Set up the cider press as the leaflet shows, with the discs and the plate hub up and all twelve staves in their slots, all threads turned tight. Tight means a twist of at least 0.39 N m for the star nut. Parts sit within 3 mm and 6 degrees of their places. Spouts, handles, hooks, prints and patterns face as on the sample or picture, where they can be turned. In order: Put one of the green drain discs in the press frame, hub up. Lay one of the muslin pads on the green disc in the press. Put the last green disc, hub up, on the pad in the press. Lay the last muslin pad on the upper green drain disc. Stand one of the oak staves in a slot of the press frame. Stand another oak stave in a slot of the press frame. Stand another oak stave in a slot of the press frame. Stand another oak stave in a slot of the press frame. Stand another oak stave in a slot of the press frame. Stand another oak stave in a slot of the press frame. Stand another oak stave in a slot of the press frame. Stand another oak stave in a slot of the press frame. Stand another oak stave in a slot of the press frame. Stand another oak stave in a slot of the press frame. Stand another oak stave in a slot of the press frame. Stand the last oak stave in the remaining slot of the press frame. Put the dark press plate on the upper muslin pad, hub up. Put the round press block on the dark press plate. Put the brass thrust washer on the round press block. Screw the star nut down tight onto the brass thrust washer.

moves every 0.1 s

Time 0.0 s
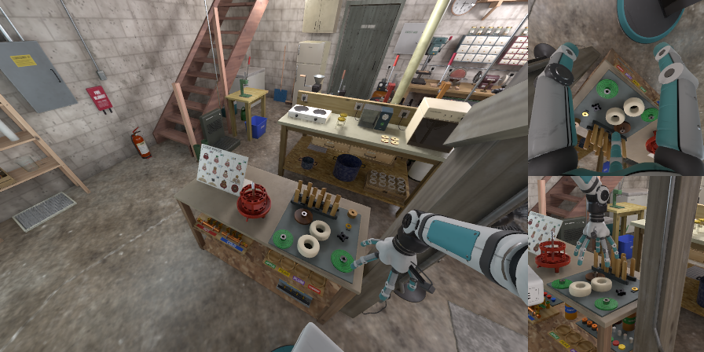C541 R602658312500600500425500566158t500410647i585472647m553573647r447573647l415472647e565535239

R500499498
Ri502499499l498499499
Ri510497495l490497495
Ri519494489l481494489
Ri518494489l482494489
Ri516495489l484495489
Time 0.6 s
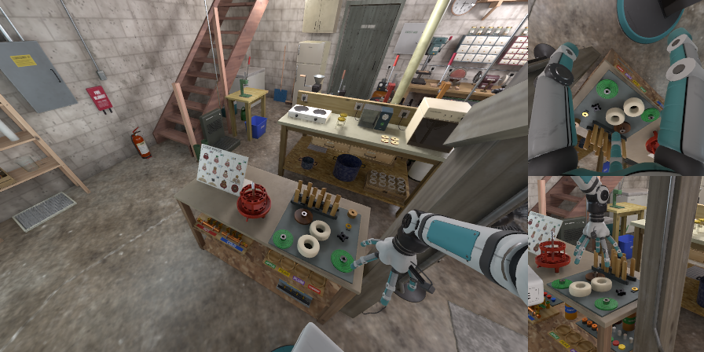C541 R602658312500600500425500566158t500410647i603467637m553573647r447573647l397467637e565535239

Ri512496490l488496490
Ri507498494l493498494
Ri505499496l495499496
hold
B502503501
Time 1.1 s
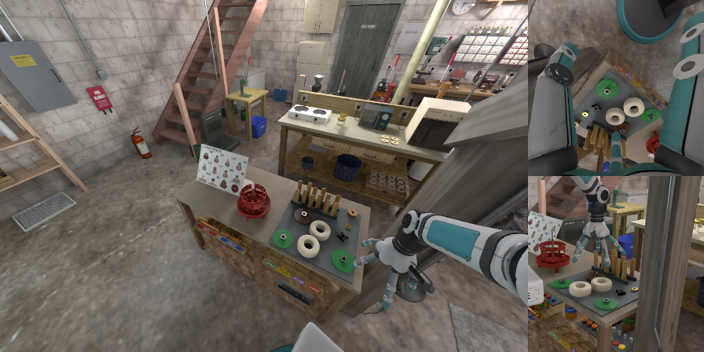C541 R602658312500600500425500566158t500410647i613464629m553573647r447573647l387464629e564535239

B506510505
B512521510
B517532515
B522541518
B526547522
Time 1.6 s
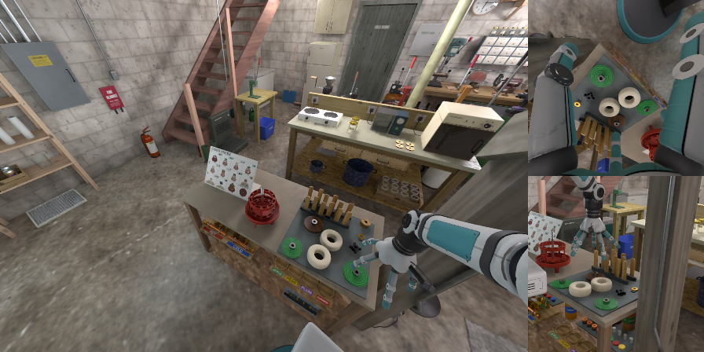C540 R601658312500600500425500566158t500410647i613464629m553573647r447573647l387464629e565535237

B529552525
B530556526
B531557526
B531556526
B529553525
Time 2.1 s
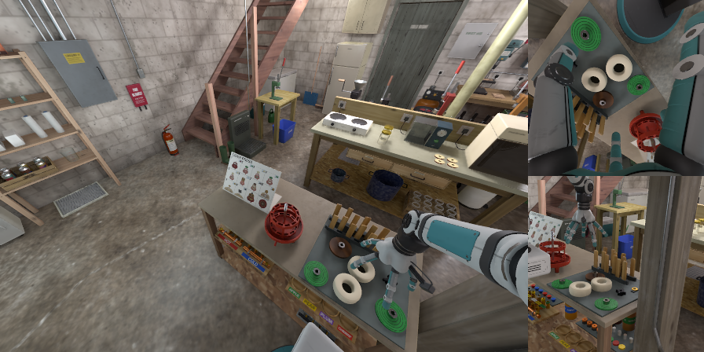C541 R602658312500600500425500566158t500410647i613464629m553573647r447573647l387464629e566535235

R501499498 B526549523
B523542520
B518534516
B513524511
B508514507
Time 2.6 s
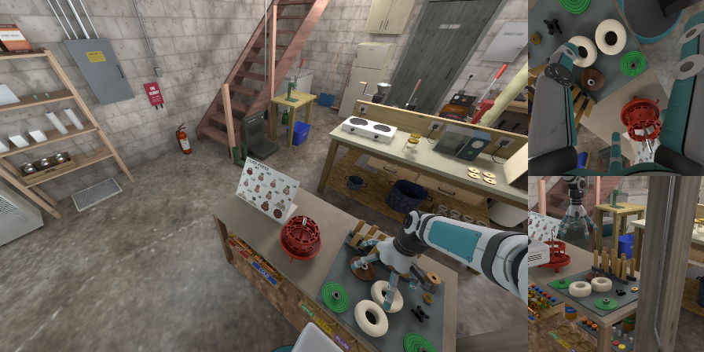C541 R602658311500600500425500566158t500410647i613464629m553573647r447573647l387464629e565534236

hold
hold
hold
hold
hold
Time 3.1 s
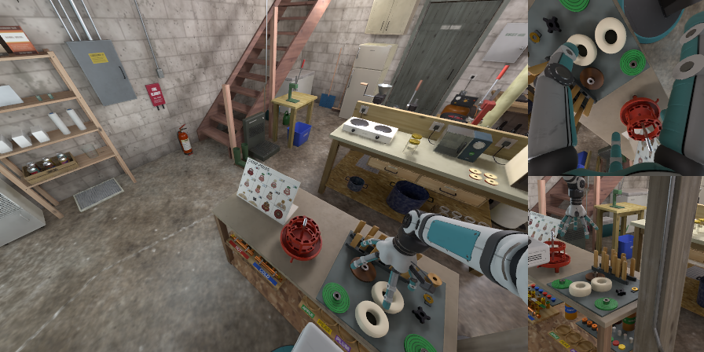C541 R602658312500600500425500566158t500410647i613464629m553573647r447573647l387464629e564535239

hold
hold
hold
R497508498500501500500t500501500m499499500r501499500
R493519499500502500500t500505500m497496500r503496500
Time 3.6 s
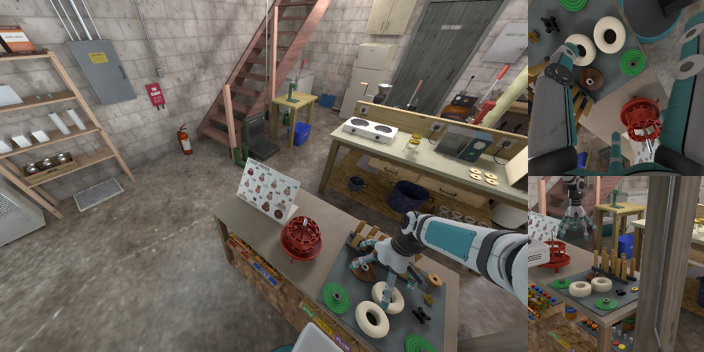C541 R601661312500600500425500566158t500411647i613464629m552572647r448572647l387464629e565535240

R489530500500503500500t500508500m496494500r504494500
R486538499500504500500t500510500m495492500r506492500
R484543498501505500500t500510500m494492500r506492500
R484545499501505500500t500508500m494491500r506491500
R484545499500505500500t500506500m494491500r506491500
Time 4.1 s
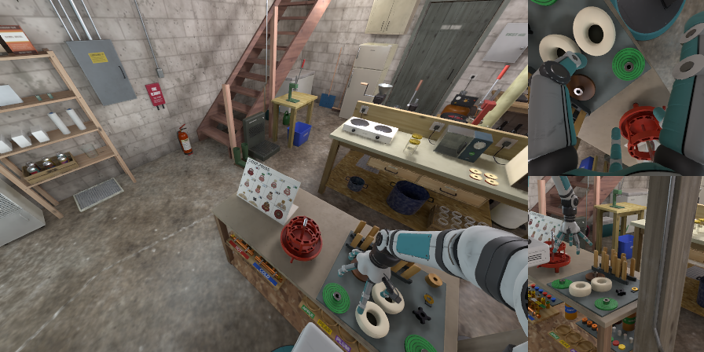C541 R593683312500600499431500572133t500425647i613464629m544560647r456560647l387464629e569539253

R483545499500505500500t500505500m494491500r506491500
R483546498501505500500t500506500m493491500r507491500
R484546498501505500500t500507500m493491500r507491500
R485546499501505500500t500507500m493491500r507491500
R487545499501504500500t500508500m493491500r507491500
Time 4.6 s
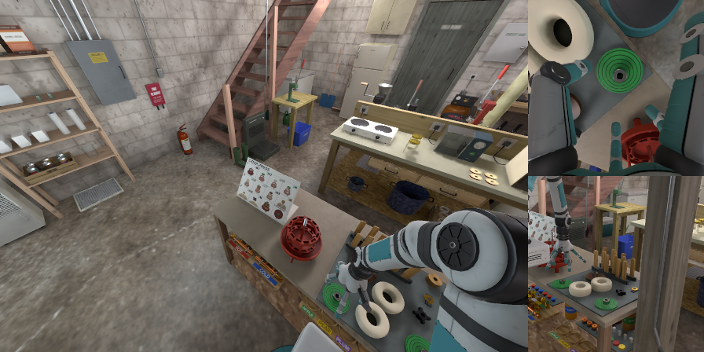C541 R584709313500600500438501579105t500435647i613464629m534547647r466547647l387464629e572551272

R490541499500503500500t500508500m493491500r507491500
R494534499t500508500m493491500r507491500
R497523498501501500500t500508500m494491500r506491500
R499512498t500509500m497495500r503495500
R500504499t500510500m497496500r502496500
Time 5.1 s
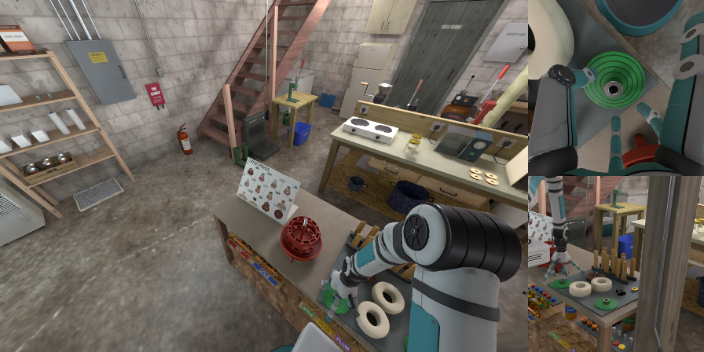C541 R582723312500600500440500580078t500447647i613464629m526536647r474536647l387464629e574562284

R500501499t500511500
Rt500504499m497496499r503496499
Rt500513496i496501504m492489496r508489496l504501504
Rt500503500i500499500m500501500r500501500l500499500
Rr498503501
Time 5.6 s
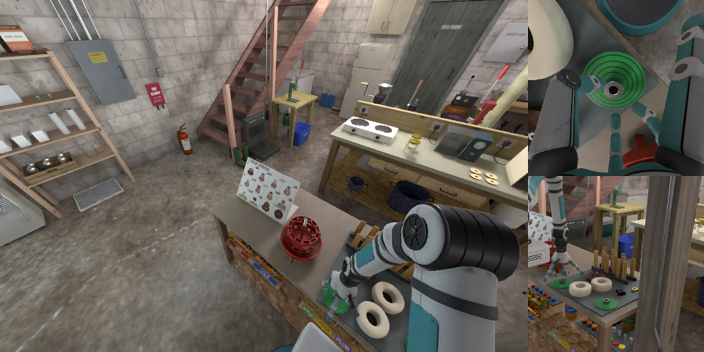C541 R582723312500600500440500580057t500461645i612464630m521528645r479528645l388464630e574562284

Ri501499499m504506502l499499499
hold
Rm501501500
hold
hold
R500498498
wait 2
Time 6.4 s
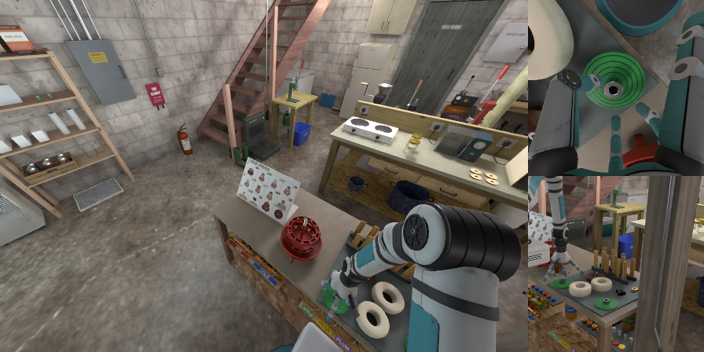C541 R582722312500600500440500580068t500458647i612463629m525534647r475534647l387463629e574562284

hold
R501490496
R502482494
R502480493
R502485492
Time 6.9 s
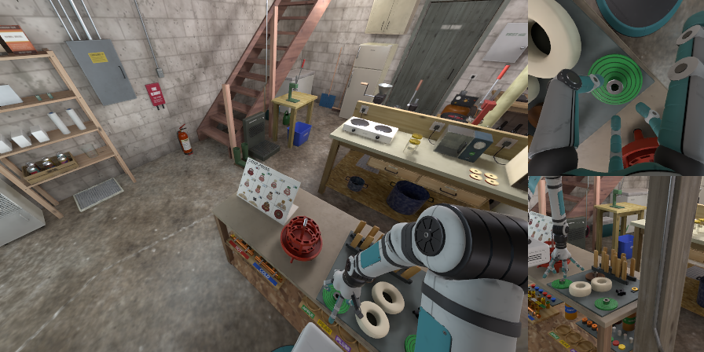C541 R582716310500600500440500580068t500458647i612463629m525534647r475534647l387463629e573557280

R502499494
R501511496
R501514498
R500510499
hold
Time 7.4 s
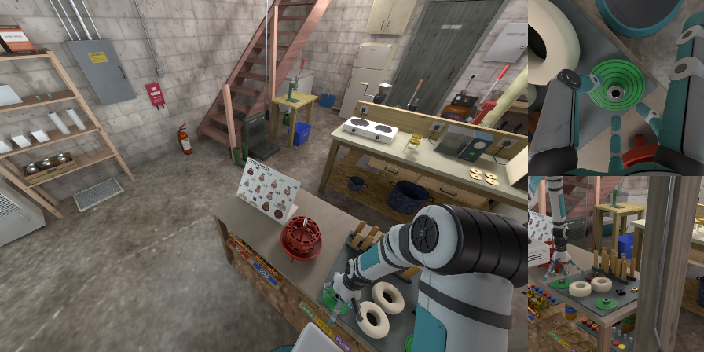C541 R582721309500600500440500580068t500458647i612463629m525534647r475534647l387463629e574560282

R500500499
hold
hold
hold
R500505499500500501500t500504500m498497500r503497500
R500510499t500508500m496494500r505494500
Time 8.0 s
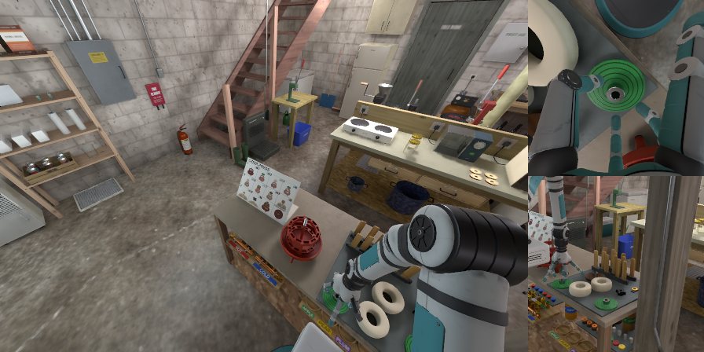C541 R583722309500600500440500580065t500460647i612463629m524533647r476533647l387463629e575561283

R501513500t500510500m494491500r506491500
R500513500t500511500m493490500r507490500
R500510499t500511500m493490500r507490500
R500505498t500511500m493490500r507490500
Rt500512500m493490500r507490500
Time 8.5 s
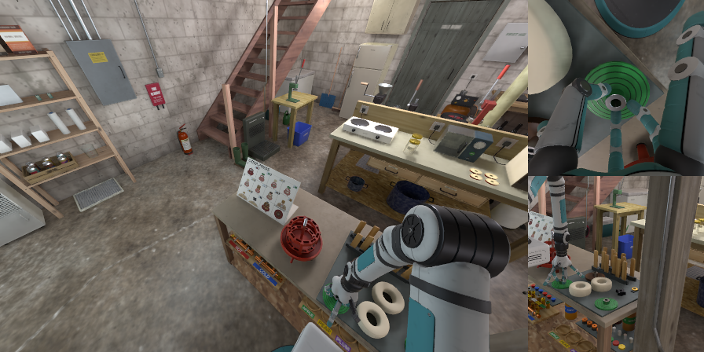C541 R583728309500600500440500580033t500476647i612463629m515520647r486520648l387463629e576566287

R500500499t500507499m496495499r502497499
Rt500504498i499501501m498498498r503496497l501501501
Rt500506495i496502503m497496496r504494495l504502503
Rt500508495i493503506m496494496r506492495l507503506
Rt500509496
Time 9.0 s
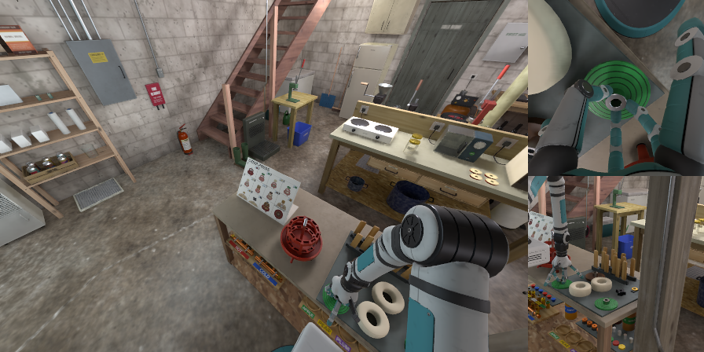C541 R583728309500600500440500580028t500478646i608465634m513518646r487518647l392465633e576566287

Rt500509496i494502505m496494497l506502505
R500498498i494502505l506502505
R500494498i494502504l506502504
R500488499i494502504l506502504
R499476502i493502504l507502504
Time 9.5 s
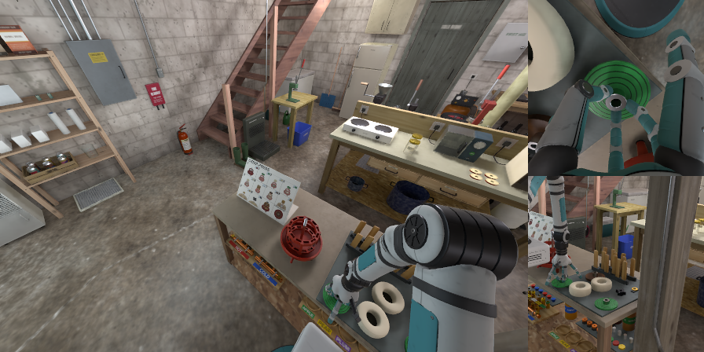C541 R583726309500600500440500580028t500478646i600468640m513518646r487518647l400468640e576564285

R497464505i493502504l507502504
R494454512
R490449519i494502503r505492496l506502503
R487449526
R485451531
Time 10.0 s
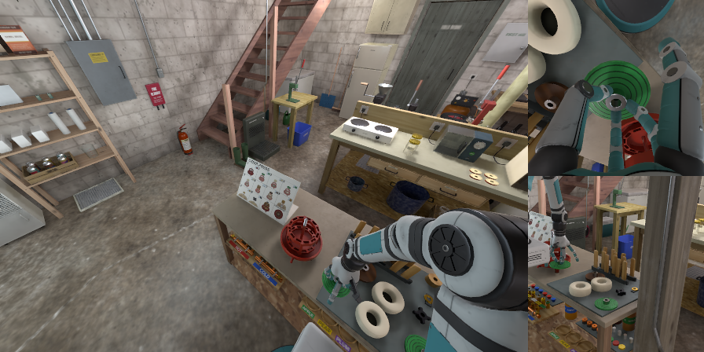C541 R578699320500600500440500580028t500478646i591471644m513518646r487518647l409471644e568549271

R484453534
R483455535
R482457537
R481458538
R480459539
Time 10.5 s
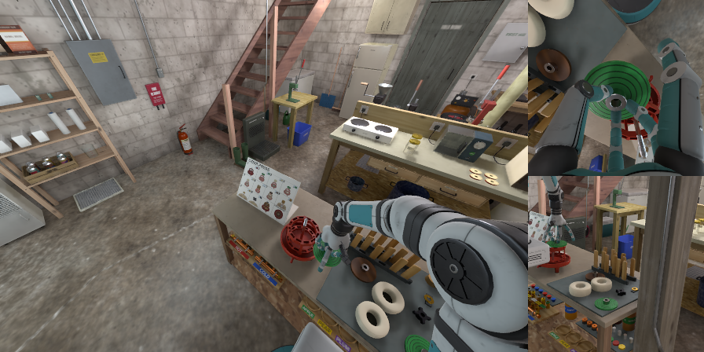C541 R568676340500600500440500580028t500478646i590471645m513518646r487518647l410471645e561544265

R480461540
R480463541
R479465542
R479470541
R480477539
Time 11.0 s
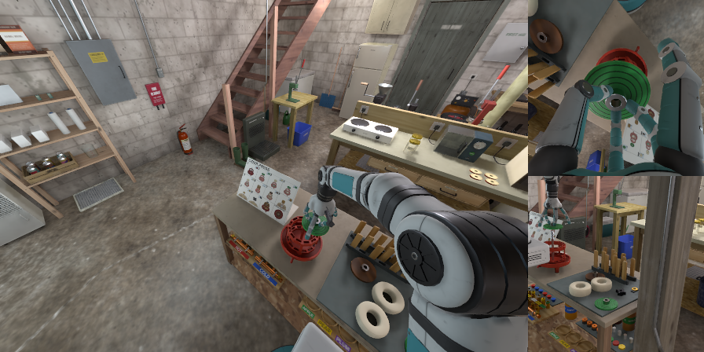C541 R557658364500600499440500580028t500478646i590471645m513518646r487518647l410471645e557548271

R484490532
R488502524
R492514515
R495521508
R498519502
